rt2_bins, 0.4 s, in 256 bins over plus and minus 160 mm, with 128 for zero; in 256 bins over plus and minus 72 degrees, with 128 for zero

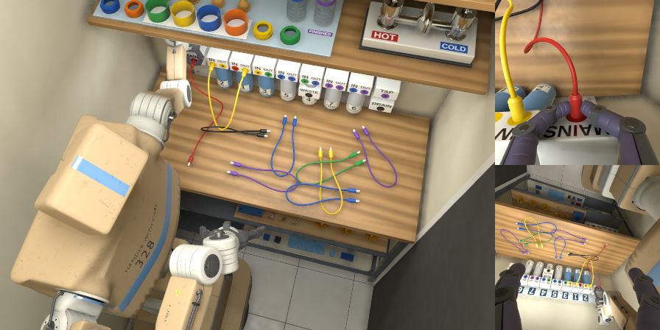R 297 38 536, -10 47 -87, -98 -21 0, 126, tips 0 -74 146, 0 74 147. L -68 751 207, 0 5 -100, -100 5 1, 8, tips 0 11 144, 0 -13 145. Base. Camera 473 -274 1622, -15 41 -90, 97 23 -6

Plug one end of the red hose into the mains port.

0 128 128 128 128 128 128 0 128 128 128 128 128 128 128 128 129 128 128 128 236 128 158 148 128 86 162 128 128 128
